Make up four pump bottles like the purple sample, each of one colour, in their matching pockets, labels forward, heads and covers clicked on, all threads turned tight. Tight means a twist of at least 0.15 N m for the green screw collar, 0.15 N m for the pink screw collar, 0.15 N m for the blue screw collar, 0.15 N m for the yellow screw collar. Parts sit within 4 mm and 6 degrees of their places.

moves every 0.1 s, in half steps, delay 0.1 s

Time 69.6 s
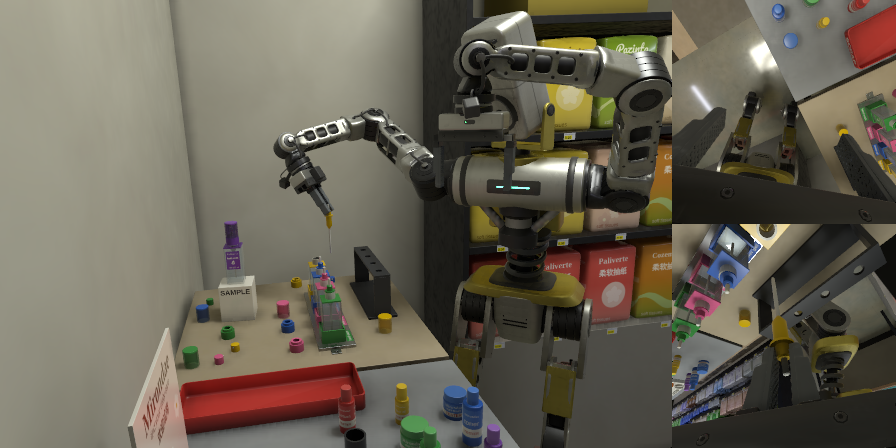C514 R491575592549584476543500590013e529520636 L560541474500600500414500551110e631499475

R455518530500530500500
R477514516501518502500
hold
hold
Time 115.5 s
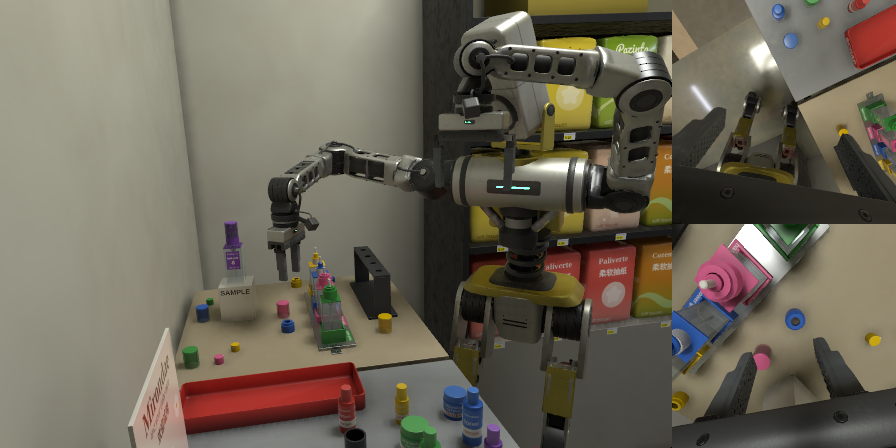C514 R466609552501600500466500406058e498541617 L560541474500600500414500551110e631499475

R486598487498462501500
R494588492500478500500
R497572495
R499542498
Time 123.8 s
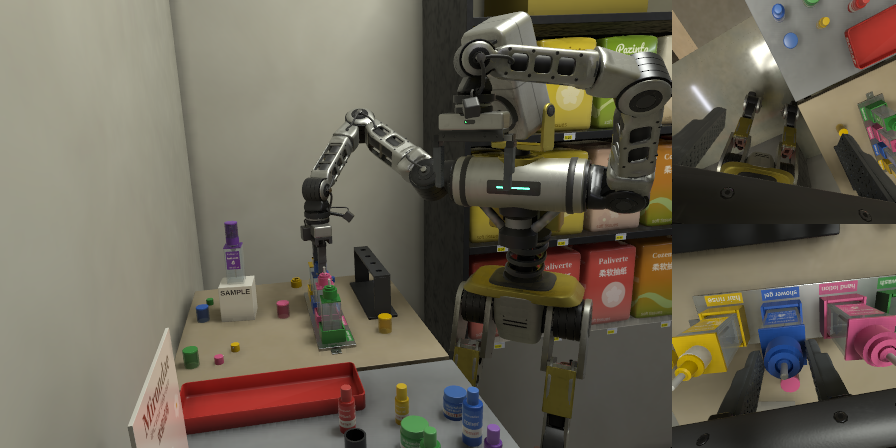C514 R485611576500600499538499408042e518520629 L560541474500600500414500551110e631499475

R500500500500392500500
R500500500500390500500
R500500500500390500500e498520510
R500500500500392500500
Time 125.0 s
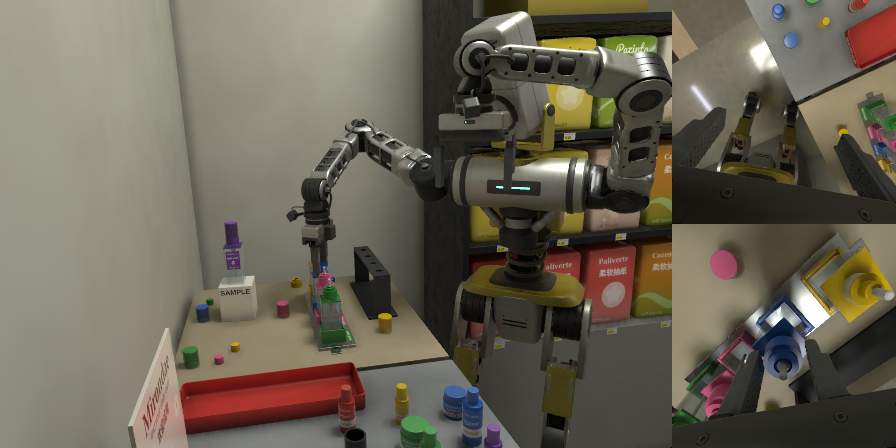C514 R485611576501600500525500597042e518527633 L560541474500600500414500551110e631499475

R498500501500392500500
R500500500500390500500
R500500500500398500500
R500500500500438500500
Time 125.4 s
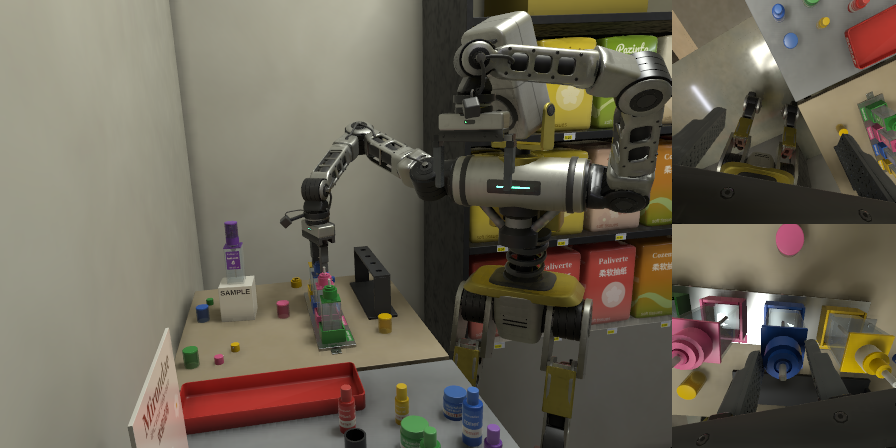C514 R485611576500600501445500584042e518529634 L560541474500600500414500551110e631499475

R500500500500478500500
hold
hold
R500500500500512500484
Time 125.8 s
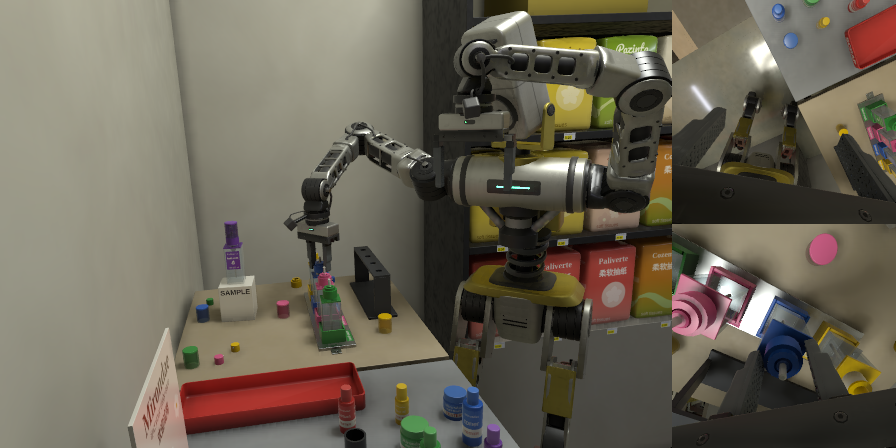C514 R485611576500600501424500565042e518529634 L560541474500600500414500551110e631499475

R500500500500526500500e500506500
R500500500500548500500
R500500500500570500500
R500500500500588500500
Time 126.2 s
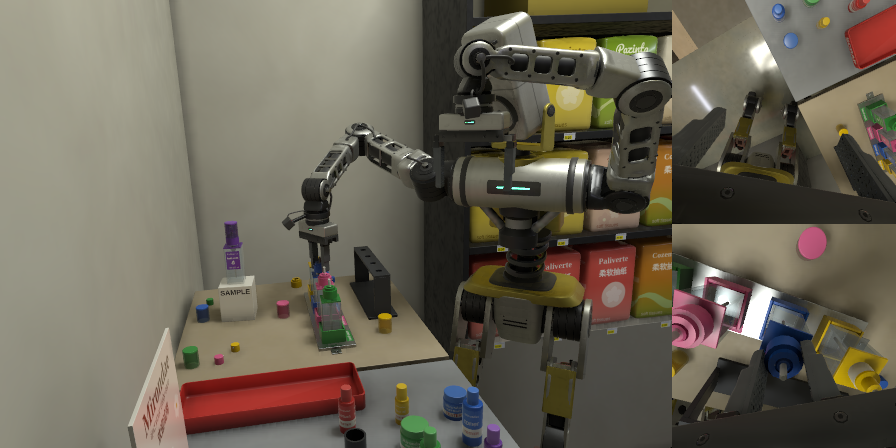C514 R485611576500600501439500579034e518530634 L560541474500600500414500551110e631499475

R500500500500602500500
R500500500500608500500e499496498
R500500500500608500500
R500502500500608500500
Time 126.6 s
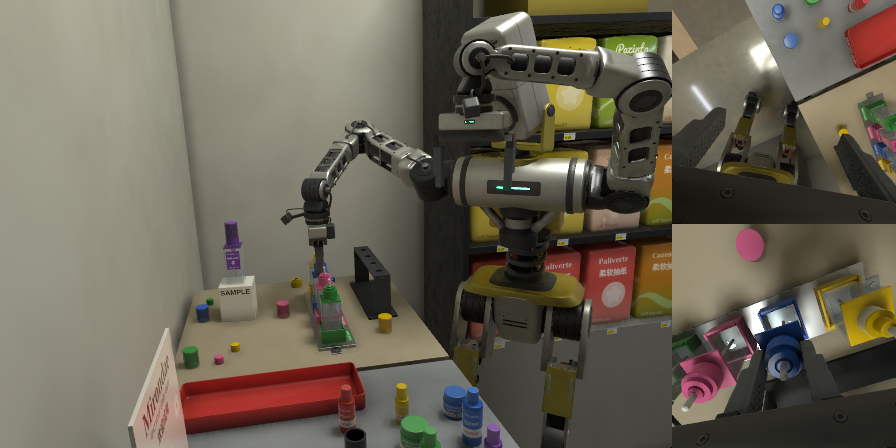C514 R485611576501600500508500600034e518528634 L560541474500600500414500551110e631499475

R500502500500610500500
R500500500500610500500
R500500500500608500500e501494497
R500500500500608500500
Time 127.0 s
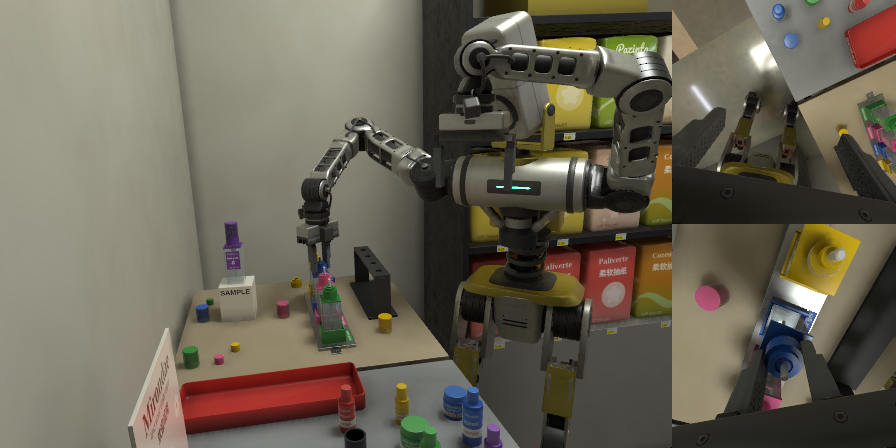C514 R485611576501600500579500561034e518525632 L560541474500600500414500551110e631499475

R500502500500610500500
R500502500500610500500
R500500500500608500500
R500500500500608500500e502490495
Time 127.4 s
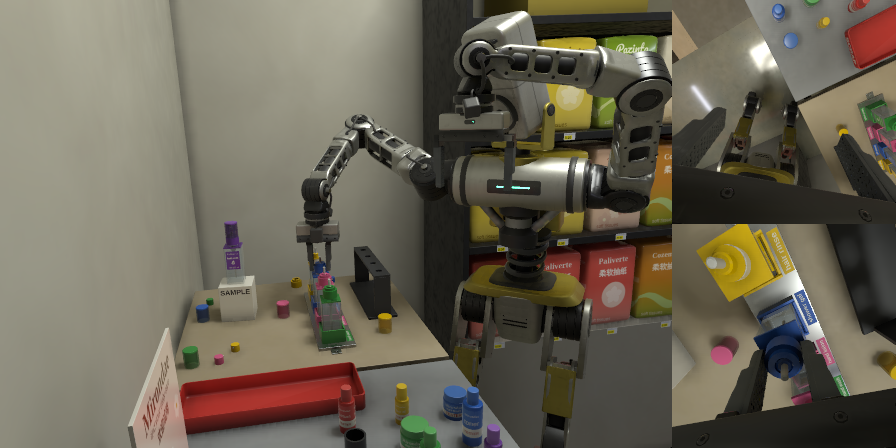C514 R485611576500600499598500482034e518523631 L560541474500600500414500551110e631499475

R500502500500610500500
R500502500500610500500
R500500500500608500500
R500500500500608500500e498490492
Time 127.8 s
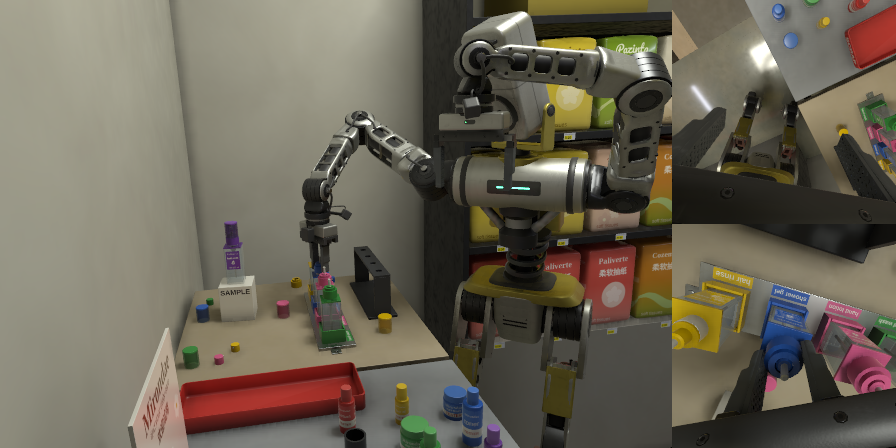C514 R485612576499600499553500415034e518520630 L560541474500600500414500551110e631499475

R500500500500610500500
R500502500500610500500
R500502500500608500500
R500502500499608498500
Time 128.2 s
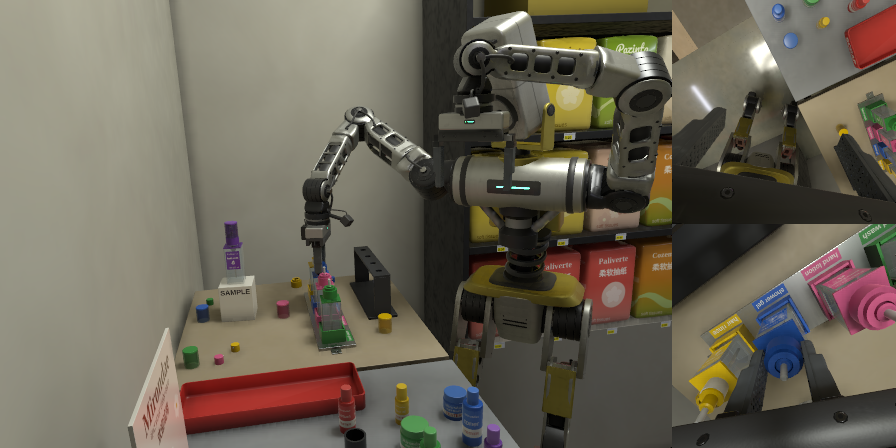C514 R485612576499600500473500404034e518517627 L560541475500600500414500551110e631499475

R500502500499610498500
R500500500500610500500e498488488
R500500500500608500500
R500500500500608500500
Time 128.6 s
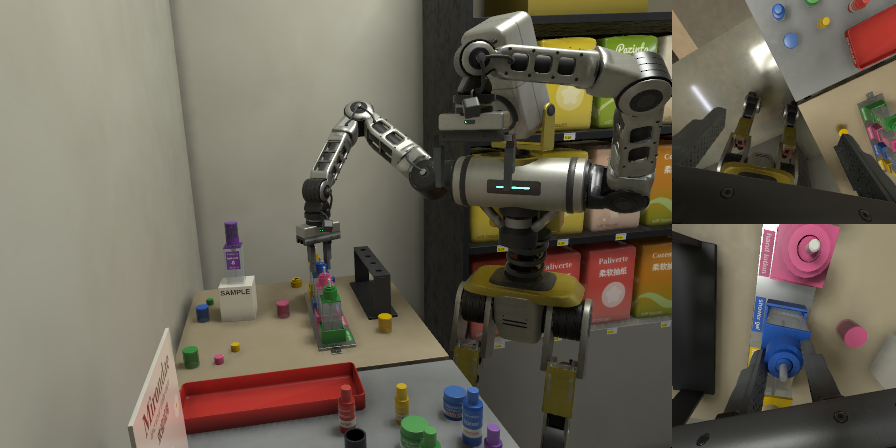C514 R485612576499600500411500455034e517514624 L560541474500600500414500551110e631499475

R500500500500602500500
R499500498500562500500
R499500498500522500500
hold
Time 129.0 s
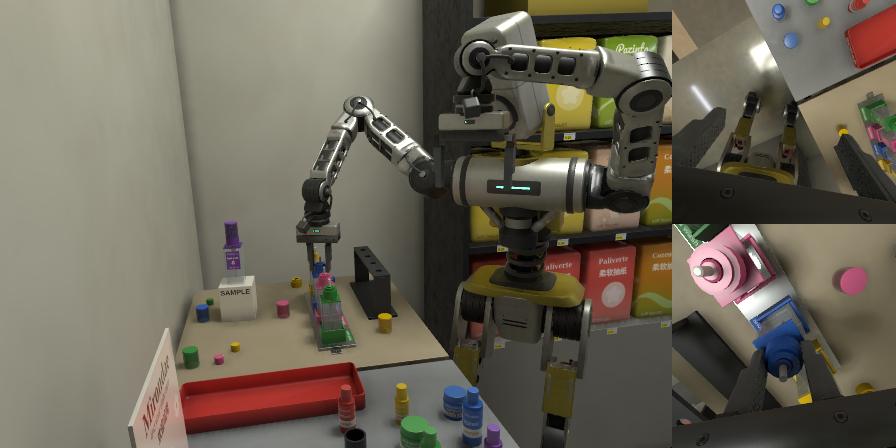C514 R485612576500600501402500521034e517510621 L560541474500600500414500551110e631499475

hold
R500500500500456500510
R500500500498412501508
R500500500498396501500e504524525
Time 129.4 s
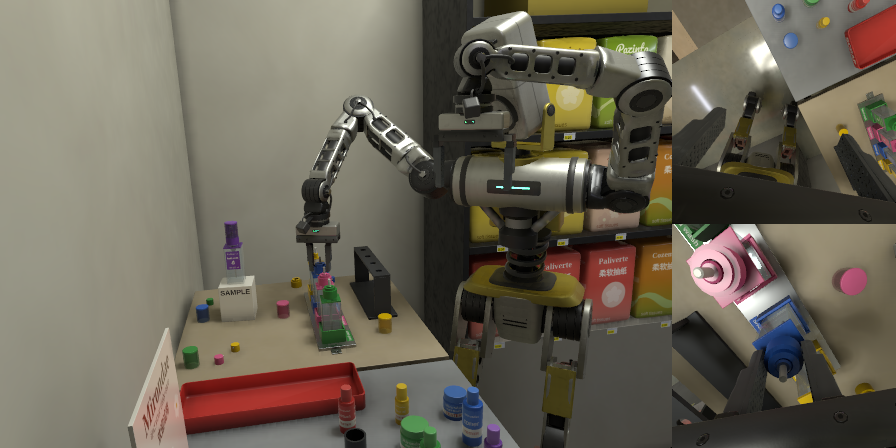C514 R485612576500600501400500510044e517511621 L560541474500600500414500551110e631499475

R500500500500392500500
R500502500500390500500
R500502500500392500500
R500500500500392500500
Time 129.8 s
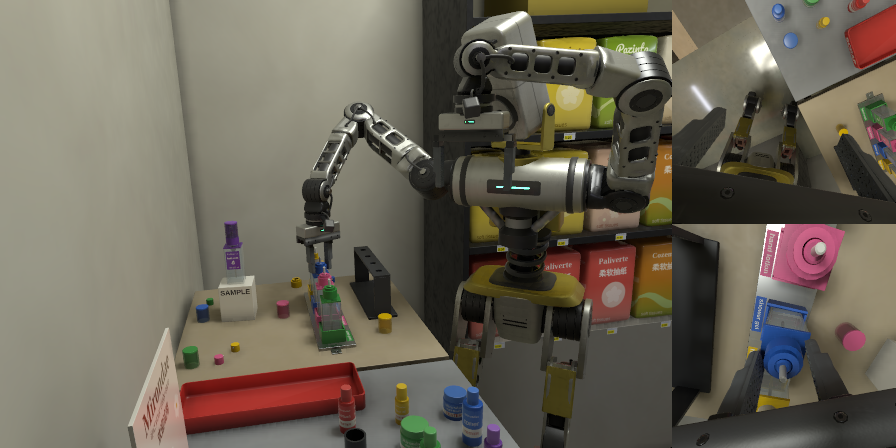C514 R485612576499600500425499434042e517515626 L560541474500600500414500551110e631499475

R500500500501390502500
R500500500501390502500
R500500500500392500500e502520512
R500500500500392500500
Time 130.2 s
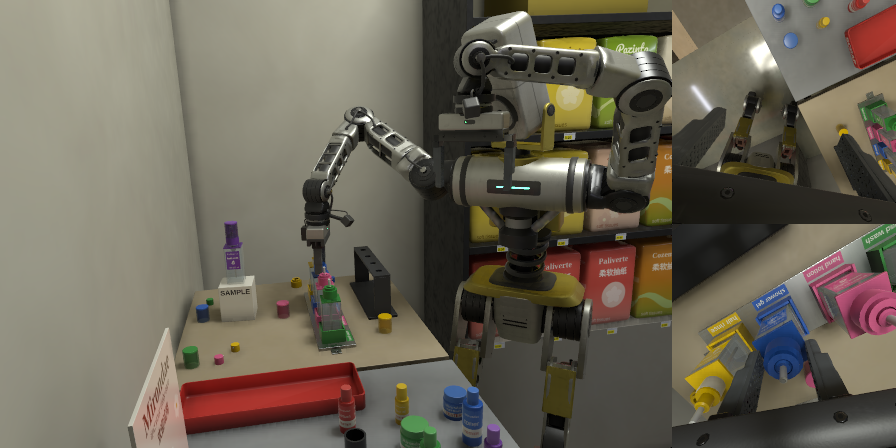C514 R485612576499600500498500400042e517518628 L560541474500600500414500551110e631499475

R500500500500392500500
R500500500500392500500
R500500500500392500500
R500500500500390500500
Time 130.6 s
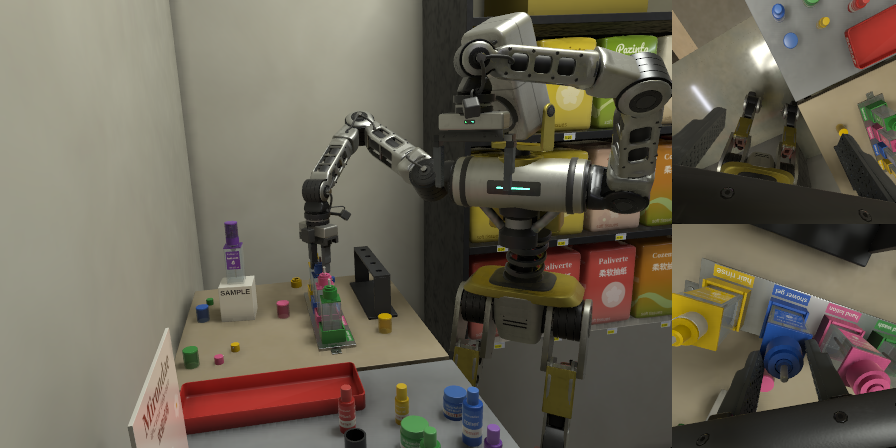C514 R485612576500600499572500431042e518522630 L560541474500600500414500551110e631499475

R500500500500390500500
R500500500500392500500e498516510
R500500500500392500500
R500500500500390500500
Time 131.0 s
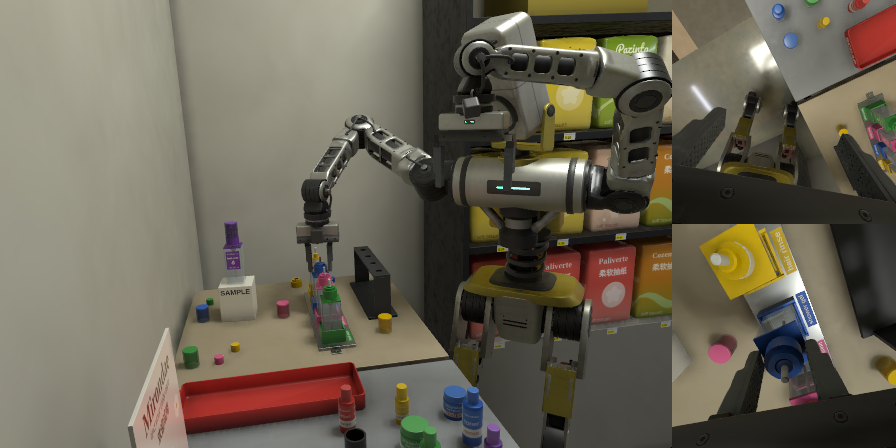C514 R485612576501600499600499507042e518525632 L560541474500600500414500551110e631499475

R501500502500390500500
R500500500500392500500
R500500500500392500500
R500500500500392500500e501514506
